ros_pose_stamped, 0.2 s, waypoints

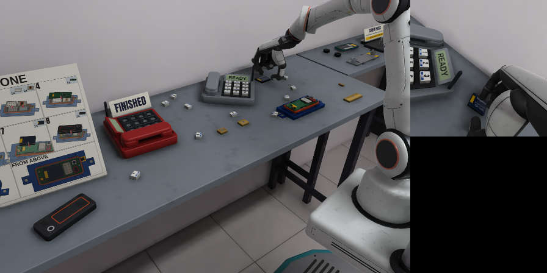R 676 -289 23, -1 1 -100, 99 -10 -1, 25, tips 23 34 154, 24 99 156, 9 62 106, -14 57 94, -30 56 85. Base. Camera -55 822 616, 57 -59 -56, -71 -71 2
pose: {position: {x: 0.6755, y: -0.2890, z: 0.0227}, orientation: {x: -0.742, y: -0.670, z: 0.002, w: 0.007}}
gripper: {position: 0.0254}
thumb: {thumb_x: 0.0235, thumb_y: 0.0336, thumb_z: 0.1544}
index: {index_x: 0.0237, index_y: 0.0991, index_z: 0.1564}
middle: {middle_x: 0.0089, middle_y: 0.0616, middle_z: 0.1055}
ring: {ring_x: -0.0140, ring_y: 0.0571, ring_z: 0.0940}
little: {little_x: -0.0304, little_y: 0.0555, little_z: 0.0846}
base: {forward: 0.0000, left: 0.0000, turn_left: 0.000}

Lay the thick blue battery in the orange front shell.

pose: {position: {x: 0.6988, y: -0.2955, z: 0.0198}, orientation: {x: -0.740, y: -0.672, z: -0.001, w: -0.001}}
gripper: {position: 0.0253}
thumb: {thumb_x: 0.0235, thumb_y: 0.0334, thumb_z: 0.1544}
middle: {middle_x: 0.0089, middle_y: 0.0616, middle_z: 0.1057}
ring: {ring_x: -0.0141, ring_y: 0.0571, ring_z: 0.0935}
little: {little_x: -0.0295, little_y: 0.0556, little_z: 0.0843}
base: {forward: 0.0000, left: 0.0001, turn_left: 0.000}
